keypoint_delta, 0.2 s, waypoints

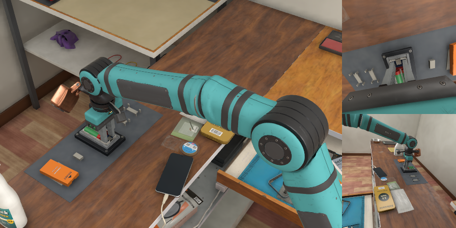R -197 972 950, -1 100 0, -59 0 -81, 21. Camera 1772, -1 68 73, 100 1 0

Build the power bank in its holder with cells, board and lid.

R500494500497500496502500503
